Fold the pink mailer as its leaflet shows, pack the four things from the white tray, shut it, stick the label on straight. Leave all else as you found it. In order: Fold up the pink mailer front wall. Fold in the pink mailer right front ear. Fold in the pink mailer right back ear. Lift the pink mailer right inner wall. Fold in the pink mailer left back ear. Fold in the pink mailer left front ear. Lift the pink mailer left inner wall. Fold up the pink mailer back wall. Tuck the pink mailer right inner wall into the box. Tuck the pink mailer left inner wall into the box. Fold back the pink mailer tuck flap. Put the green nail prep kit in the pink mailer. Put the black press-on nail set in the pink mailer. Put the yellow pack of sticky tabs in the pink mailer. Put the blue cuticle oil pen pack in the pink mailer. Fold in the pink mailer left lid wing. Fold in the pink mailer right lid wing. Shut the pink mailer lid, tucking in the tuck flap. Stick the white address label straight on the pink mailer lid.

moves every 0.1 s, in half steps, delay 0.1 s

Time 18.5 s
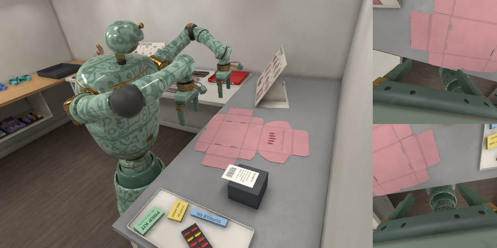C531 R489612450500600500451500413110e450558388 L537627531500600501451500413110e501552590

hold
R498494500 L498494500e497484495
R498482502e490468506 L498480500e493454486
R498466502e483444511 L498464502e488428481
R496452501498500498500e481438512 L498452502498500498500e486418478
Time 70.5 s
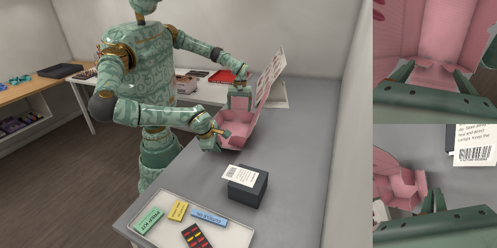C531 R516640425535588533472544414008e430565395 L553646511495599487409501542096e536589589

R519528541509498496500e527516506
R520500546505498495515e524502503
R521484542496500491500 L496524501
R522480538487502487520 L496528501500498498485
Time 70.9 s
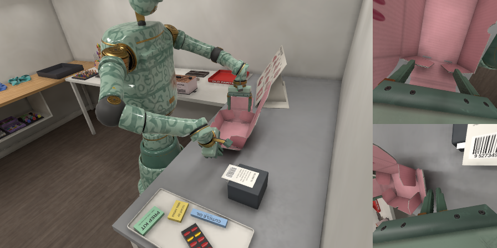C531 R519646432538583541476551417021e434569397 L553646511495599487409501542096e537589589

R524472546478504489500 L494532501500496498500
R527468561471506491507 L496532499500494498478
R531472573466508494500 L498532502500496500500
R537476574464510494500 L502528502500496500488
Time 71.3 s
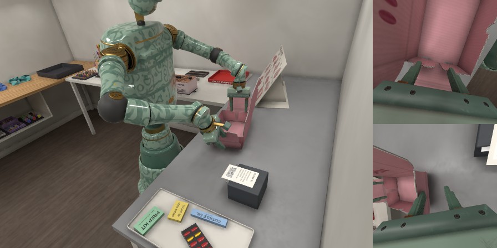C531 R523639441545585527476541412047e438566397 L552648511497599486408503540061e536590588

R536486568470510497500
R531506562477510503506 L502520502
R527534555
R522552548496502501504
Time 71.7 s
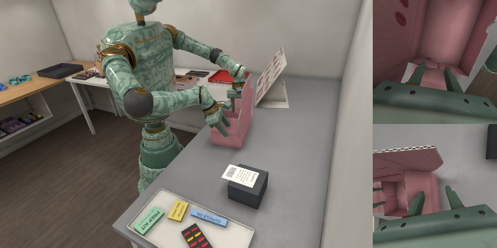C531 R530637457547588504470520407052e456568404 L552648511499599485408504538048e536591589

R515558534493504503500
R507556522487506503500
R500552508483508504500
R496546499482508508497
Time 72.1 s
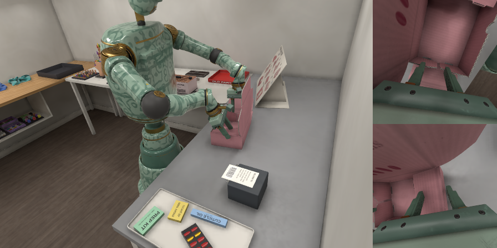C531 R533650465546589495466512407056e467578414 L552648511498599485408504538048e536591589

R495540493484508509500
R494534488488506508486e516510520
R495526487493504505500e505504507
R495516487498502502487e496504499
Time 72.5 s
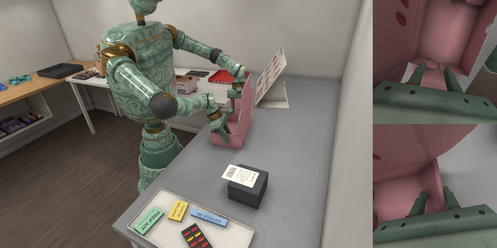C531 R532657464541590483460501408042e470581419 L552648511498599485408504538048e535591589

R495512487
R495506485500500500486
R495506485498500500500
R495506485496500499490
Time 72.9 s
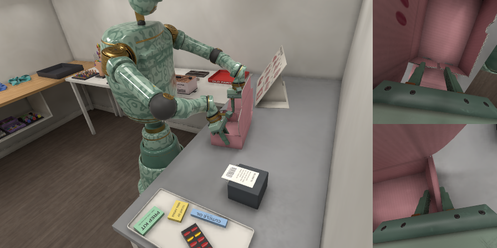C531 R531658462541590484460502408025e469581417 L552648511498599485408504538048e535591589

R495506485494500501490
R495506487493500503490
R497508487495500503490
R498508489495500503491
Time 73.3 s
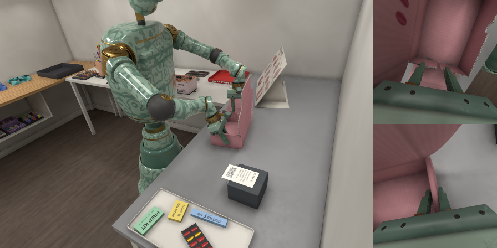C531 R531658461543589484460502408018e468581417 L552648511498599484408504538048e535591589

R498508489495500503492
R498508491495500503493
R498508491495500503493
R498508491495500503494
